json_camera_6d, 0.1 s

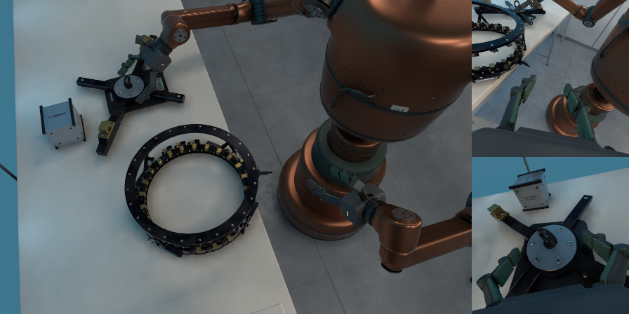R -378 -244 1281, -68 67 28, -55 -73 42, 138. L 248 62 1009, -41 -35 84, 87 -43 24, 70. Camera 1035, 0 -49 -87
{"right": {"position": [-0.378, -0.244, 1.281], "rotation": [-0.484, -0.132, -0.865, -0.545, -0.728, 0.416], "gripper": 0.138}, "left": {"position": [0.248, 0.062, 1.009], "rotation": [-0.281, -0.828, -0.485, 0.869, -0.434, 0.239], "gripper": 0.070}}

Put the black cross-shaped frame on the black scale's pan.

{"right": {"position": [-0.374, -0.248, 1.280], "rotation": [-0.487, -0.130, -0.864, -0.545, -0.728, 0.417], "gripper": 0.138}, "left": {"position": [0.249, 0.062, 1.008], "rotation": [-0.280, -0.829, -0.485, 0.869, -0.434, 0.239], "gripper": 0.070}}
